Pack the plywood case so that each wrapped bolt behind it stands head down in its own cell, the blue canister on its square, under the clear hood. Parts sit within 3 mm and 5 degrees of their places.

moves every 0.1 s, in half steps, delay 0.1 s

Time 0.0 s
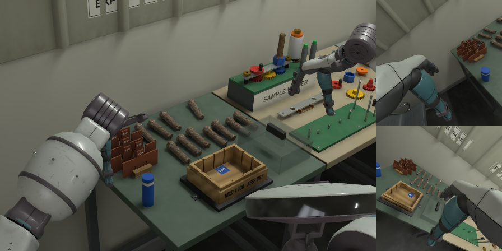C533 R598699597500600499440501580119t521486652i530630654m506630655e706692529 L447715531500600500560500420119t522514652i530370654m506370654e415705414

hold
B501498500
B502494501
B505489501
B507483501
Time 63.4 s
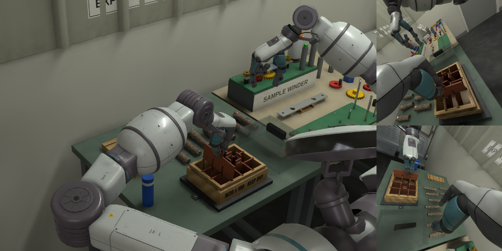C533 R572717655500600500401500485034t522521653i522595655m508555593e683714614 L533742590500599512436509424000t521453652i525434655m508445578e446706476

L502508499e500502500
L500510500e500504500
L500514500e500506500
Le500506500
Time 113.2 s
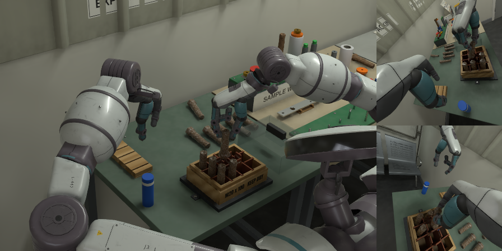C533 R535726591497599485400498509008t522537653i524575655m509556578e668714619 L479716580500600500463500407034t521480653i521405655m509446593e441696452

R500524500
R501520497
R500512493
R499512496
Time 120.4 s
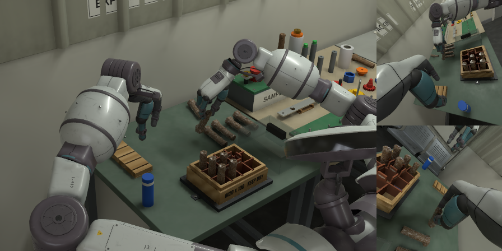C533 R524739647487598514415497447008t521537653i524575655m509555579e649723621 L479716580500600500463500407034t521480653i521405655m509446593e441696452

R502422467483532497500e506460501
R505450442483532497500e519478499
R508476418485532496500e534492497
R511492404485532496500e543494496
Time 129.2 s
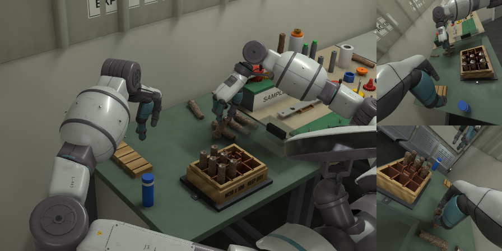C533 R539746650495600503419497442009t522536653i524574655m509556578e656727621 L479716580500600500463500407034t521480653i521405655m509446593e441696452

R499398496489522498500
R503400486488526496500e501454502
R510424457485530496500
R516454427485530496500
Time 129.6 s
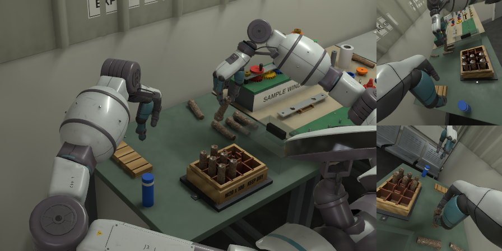C533 R540727646498600495409496458009t521536653i524574655m509556578e656719621 L479716580500600500463500407034t521480653i521405655m509446593e441696452

R520482407486528497500
R522494399486526497500e566504487
R522500396486526497500e569500485
R522502396486526497500e564498484
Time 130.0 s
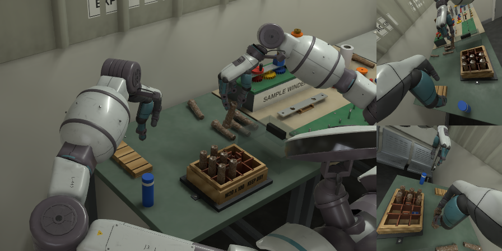C533 R544725625498599486403495478009t521536653i524574655m509556578e669719618 L479716580500600500463500407034t521480653i521405655m509446593e441696452

R522502396486526497500e561498484
R522502396486526497500e554496484
R522502396483526497500e549496484
R522502399484524498500e545496485
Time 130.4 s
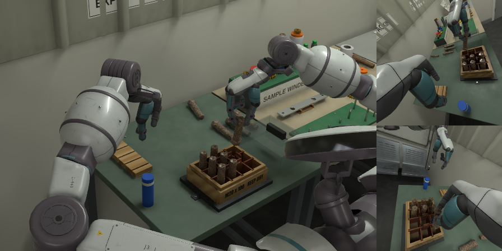C533 R549725603497597477400496498009t521536653i524574655m509556578e680718615 L479716580500600500463500407034t521480653i521405655m509446593e441696452

R520502417489520498500e533494488
R514500438492514498500e521492491
R507498467494508499500
hold
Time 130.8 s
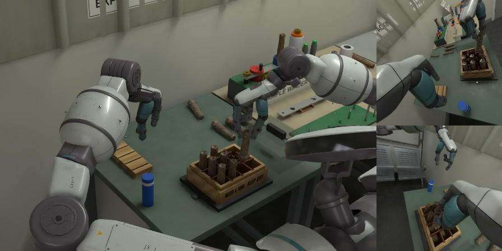C533 R551726589495596472400498509009t521536653i524574655m509556578e686717613 L479715580500600500463500407034t521480653i521405655m509446593e441696452

hold
hold
R498502501499500496500
R497506499500500493500
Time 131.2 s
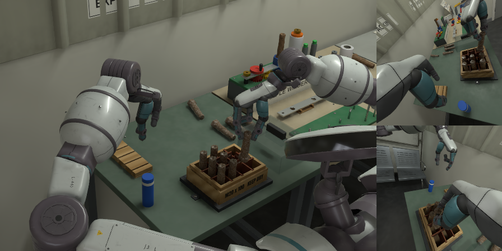C533 R551726589496596471400499509009t521536653i524574655m509556578e685717613 L479716580500600500463500407034t521480653i521405655m509446593e441696452

R497520499
R498534501
R499542503
R498540504
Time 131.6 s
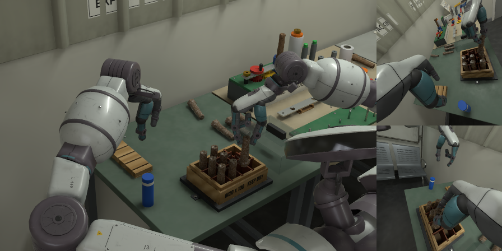C533 R551733590499596471400501509009t521536653i524574655m509556578e685719613 L479716580500600500463500407034t521480653i521405655m509446593e441696452

R497526499
R498512494
R499512496
R501518502499502498500
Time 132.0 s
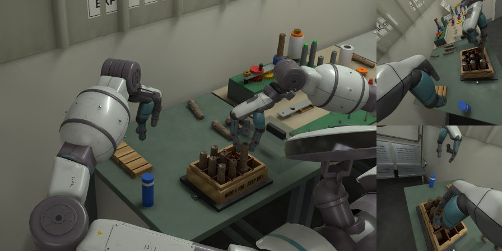C533 R551737589498596471400501509009t521536653i524574655m509556578e686721613 L479716580500600500463500407034t521480653i521405655m509446593e441696452

R502526511491502501500
R502530518485500503500
R503534519482500502500
R501532516479500502500
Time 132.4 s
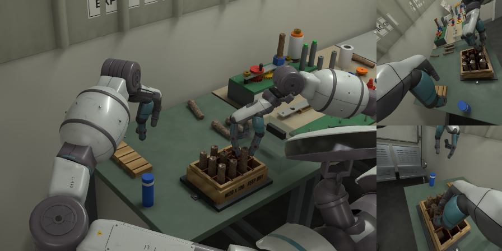C533 R551744592497593463400501510009t521536653i524574655m509556578e688724612 L479716580500600500463500407034t521480653i521405655m509446593e441696452

R501532516479500502500e513514494
R500530514481500501500
R501522509488500501500
R499512503
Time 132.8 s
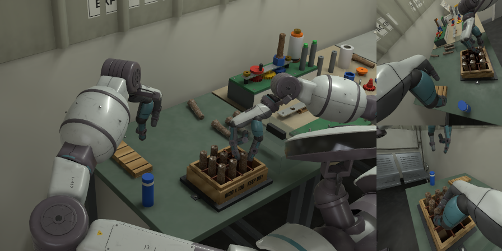C533 R551750594497587451400502509009t521536653i524574655m509556578e690727611 L479716580500600500463500407034t521480653i521405655m509446593e441696452

hold
R500498500
hold
hold
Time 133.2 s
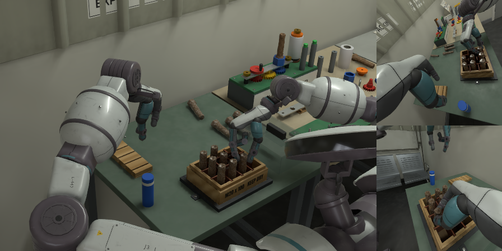C533 R551750594497587451400501510009t521536653i524574655m509556578e690727611 L479716580500600500463500407034t521480653i521405655m509446593e441696452

R500500500t502510498i501491498
R500502500t500501500i500499500
Rt500499500i500500499
R500494500i500500499
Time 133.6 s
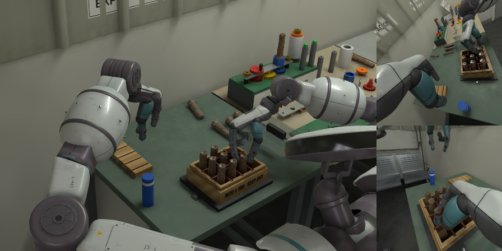C533 R551750594497587451400501510011t521535654i524576655m509556578e690728611 L479716580500600500463500407034t521480653i521405655m509446593e441696452

R500468500t500500499i500501500
R498442504t500500499i500501500
R492434524506496501500t501496500i500505500m500500501
R484444549511494502500t501492500i499510500m500500502e465482516
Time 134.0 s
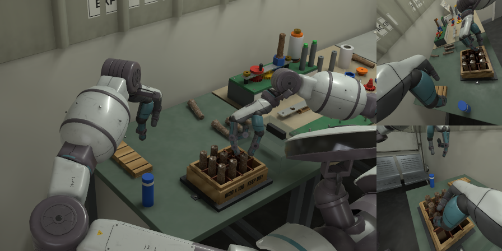C533 R550741596497588453400501509014t521533653i524578655m509556578e687725612 L479716580500600500463500407034t521480653i521405655m509446593e441696452

R475470574517490503500t500492500i498511500m500498509e459488518
R470496592518488502500t500496500m500499510e450496519
R467508599519488504500t500500501m500499509e449502517
R467508599522488505500t500501500m500500503e446504516
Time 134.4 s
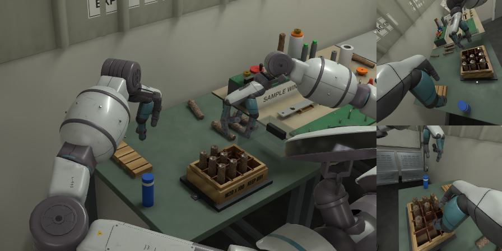C533 R545738614498593463400498501025t521526653i522588655m509554589e678724616 L479716580500600500463500407034t521480653i521405655m509446593e441696452

R468508596524488503500m499500503e448500515
R468510596524488503500m499500503e445498515
R469510598522488505500e448496513
R469510598522488505500
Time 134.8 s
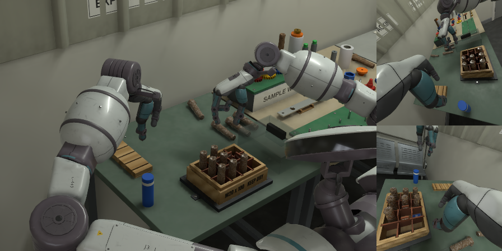C533 R538740635497597478401495491024t521527653i522589655m508554592e666724619 L479716580500600500463500407034t521480653i521405655m509446593e441696452

R469514598524488503500
R469518598524488503500
R469524595524488503500
R471530594524488503500e448498505
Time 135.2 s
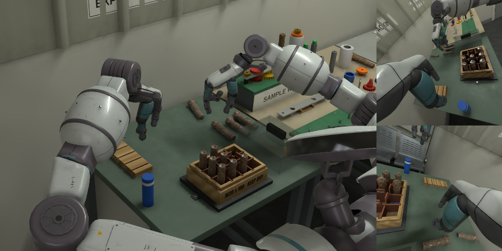C533 R532743656496600492402495481024t521527653i522589655m508554592e654725621 L479716580500600500463500407034t521480653i521405655m509446593e441696452

R471534594524488503500e447498504
R470536592524488503500e446498502
R470538592525488505500
R471538591525488505500
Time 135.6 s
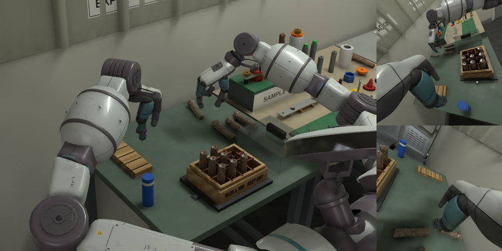C533 R525751676493599507404496471024t521527653i522589655m508554592e642725622 L479716580500600500463500407034t521480653i521405655m509446593e441696452

R473544590522488505500
R473548583521490503500
R481552558516492502500
R491548530510496501500
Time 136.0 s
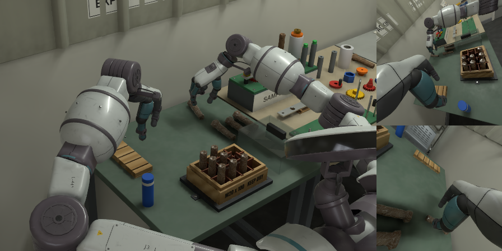C533 R520760693490598519407497463024t521527653i522589655m508554592e628727621 L479716580500600500463500407034t521480653i521405655m509446593e441696452

R498532511
hold
hold
hold
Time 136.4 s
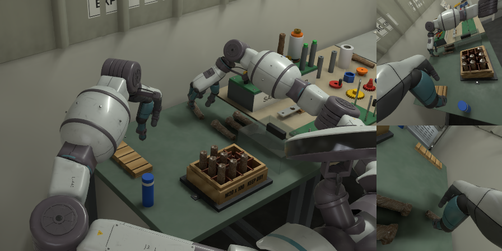C533 R520764694489597521407498463024t521527653i522589655m508554592e628728621 L479716580500600500463500407034t521480653i521405655m509446593e441696452

R500524500t500501500i500497500e509504499
R501548502t500504500i501494500
R502558503i501494500
R501548502501500502500t500504500i501494500
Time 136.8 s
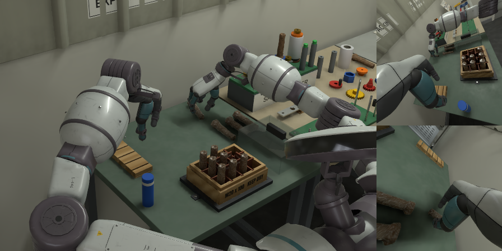C533 R520772694490597521407498463019t521530653i523584655m508554592e629731621 L479716580500600500463500407034t521480653i521405655m509446593e441696452

R500528500t500503500i500494500
Rt500503500i500494500
Rt501503501i501494500
Rt501504500i501493499
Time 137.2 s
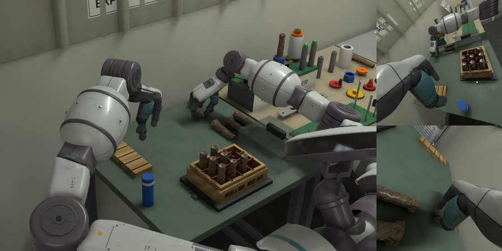C533 R520774694489597522407498463014t521533653i523579656m508554593e629733620 L479715580500600500463500407034t521480653i521405655m509446593e441696452

Rt501505500i501492499
Rt501506500i500499500
Rt501505499i501496499
Rt502511497i502489497m500500497
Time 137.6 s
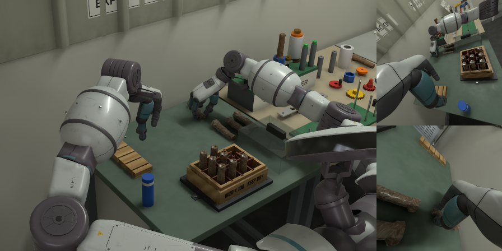C533 R520774694489597522407498463010t521535654i524576655m508554593e630733620 L479716580500600500463500407034t521480653i521405655m509446593e441696452

Rt502517495i503482494m501499496
Rt502519494i503481493m501500496
Rt502520494i503480493m500500496
Rm500500496
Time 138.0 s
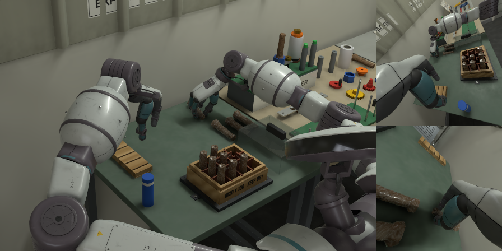C533 R520774694489597522407497463008t521536653i524574655m509554588e629733620 L479716580500600500463500407034t521480653i521405655m509446593e441696452

R499502503t502519495m500500496
R499478503
R501450502m500500496
R500422500
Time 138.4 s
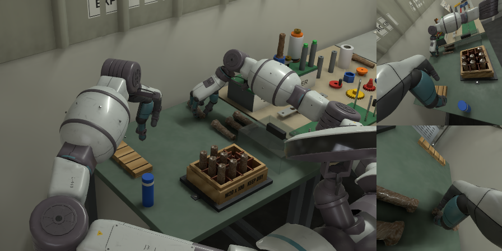C533 R520770695489597522407498463008t521536653i524574655m509554583e629731621 L479716580500600500463500407034t521480653i521405655m509446593e441696452

R501412497m500500496e493454504
R499408496e493448504
R502412492499502498500m500501498
R508424468496504498500
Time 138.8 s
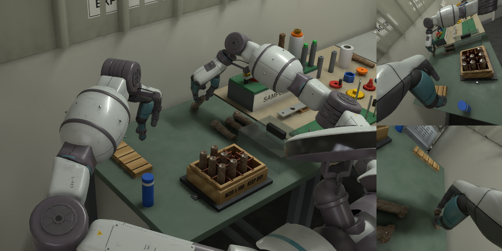C533 R520752694489597521407498463008t521536653i524573655m509554579e628722621 L479716580500600500463500407034t521480653i521405655m509446593e441696452

R515434442494508499500
R521442424493512500500
R524446412490512499500
R525450407487512499500e569488500
